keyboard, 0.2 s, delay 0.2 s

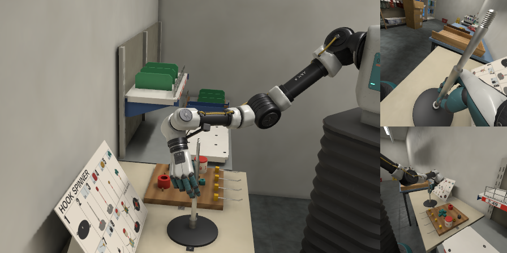R 52 637 1098, 36 93 -1, -5 0 -100, 9, tips 15 32 124, 24 55 125, 6 58 126, -10 40 66, -21 40 59. Base. Camera 764, 2 35 93, 100 -6 0

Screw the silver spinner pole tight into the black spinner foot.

> w1 e6 x9 ring 0 0 -3 little 1 1 -1
